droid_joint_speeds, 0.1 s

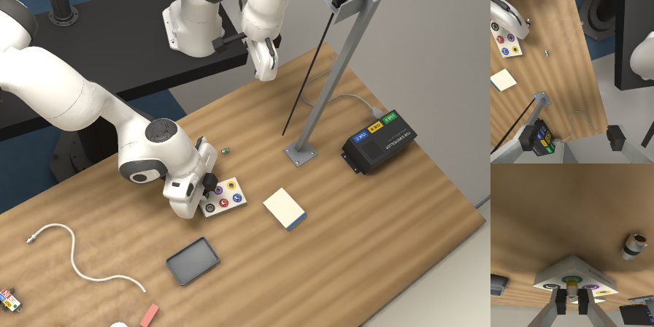R joints 32 50 12 98 -38 9 28, 565 161 41, 30 31 -90, -72 69 0, 13. L joints -3 -42 3 163 3 59 78, 370 362 290, 0 -1 -100, -99 17 -1, 80. Camera 989 -99 1262, -34 29 -90, 43 89 13

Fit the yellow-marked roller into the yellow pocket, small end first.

[-0.05, -0.14, 0.15, -0.02, 0.09, 0.20, -0.08, 0.90, 0.00, 0.01, 0.00, 0.00, 0.00, 0.00, 0.00, 0.00]
